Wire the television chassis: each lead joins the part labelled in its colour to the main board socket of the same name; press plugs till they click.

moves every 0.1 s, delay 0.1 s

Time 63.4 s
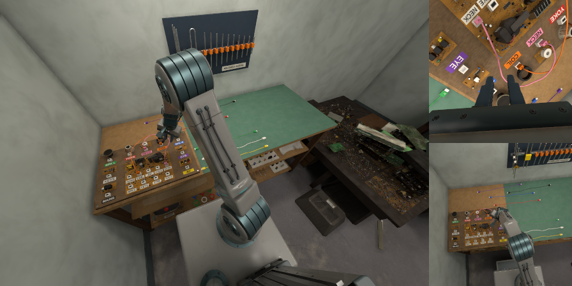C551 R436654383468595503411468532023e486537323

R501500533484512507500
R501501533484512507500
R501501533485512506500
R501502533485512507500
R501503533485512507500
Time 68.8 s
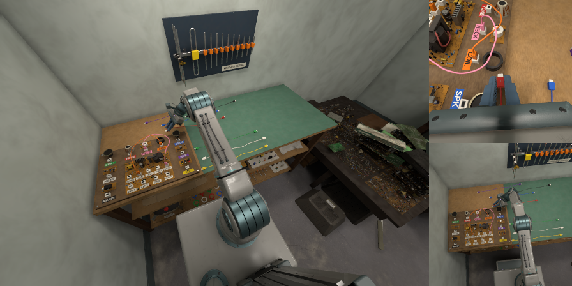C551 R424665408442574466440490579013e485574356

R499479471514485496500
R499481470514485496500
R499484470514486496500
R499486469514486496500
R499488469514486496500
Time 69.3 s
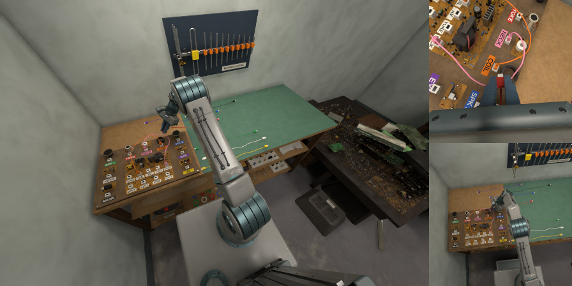C551 R423655391456586474420476555013e482555341

R499490469515487496500
R499493469515487497500
R499495469516487497500
R498497470516487497500
R498498470516488496500
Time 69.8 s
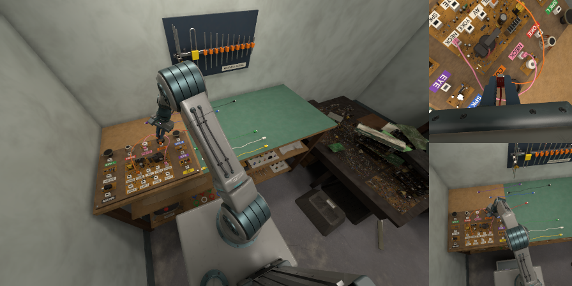C551 R423652377465593487410470530013e481541325

R499500471516489496500
R499501472516489496500
R499501472517489496500
R499502473517489496500
R499504474517489496500
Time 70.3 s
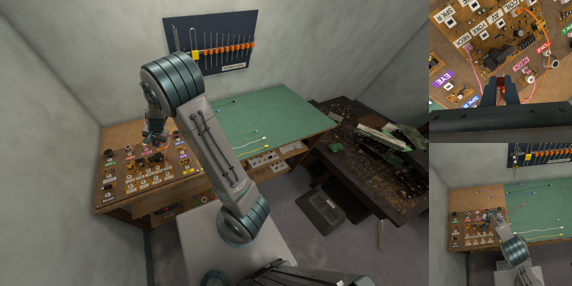C551 R423652363471595508404471503013e481533310

R499507475517490496500
R499510477517490495500
R499513478517491495500
R499516482517491495500
R499519486518492495500
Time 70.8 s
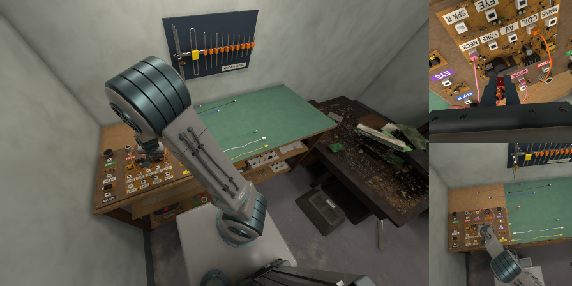C551 R422657351475591533405482476013e472533292

R499521490518492495500
R499522491518492495500
R500521494515494495500
R500519496512495496500
R500515498507497498500
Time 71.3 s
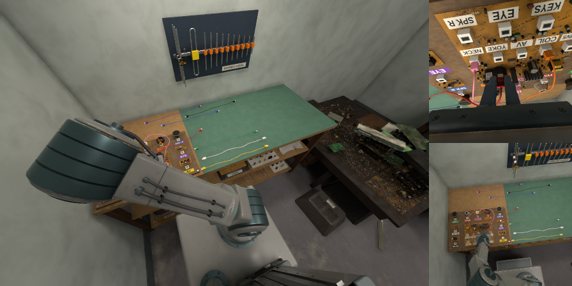C551 R422666347476581553407497463013e455545272

R500510499504499499500
R500505500501500500500
hold
hold
hold
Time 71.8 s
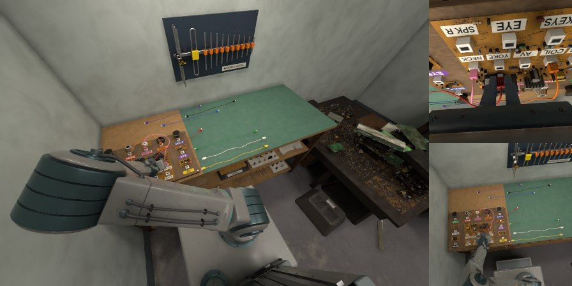C551 R422670347476579557408500461013e452549269

hold
R500504499500499500500
R501507499500498500500
R501508500
R500506501
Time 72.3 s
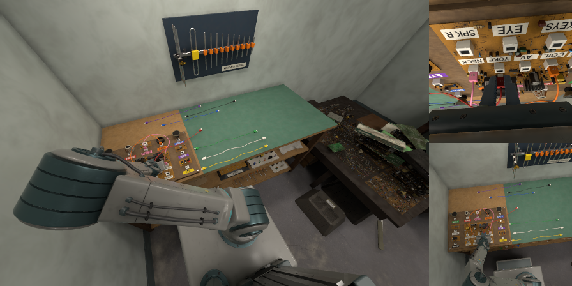C551 R422672347475579556409500459013e451550271

R500506500
R500507500
R500508500499500499500
R500509500
R500512500498500498500
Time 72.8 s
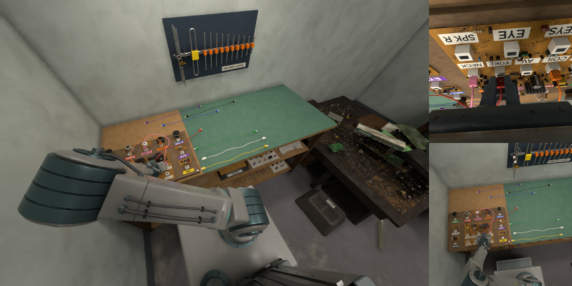C551 R422674347475579557409500459013e449552272

R500514500
hold
hold
R501503500
R501498499499500500500
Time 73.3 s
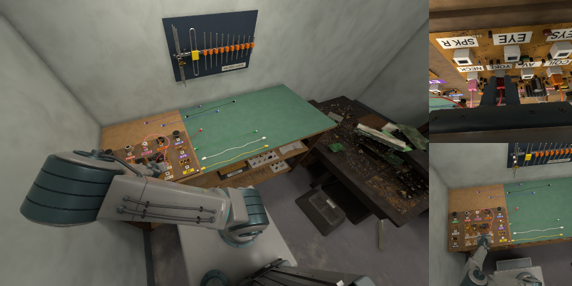C551 R422675347475579556409501459013e449553272

hold
hold
R500497500500500500510
hold
hold
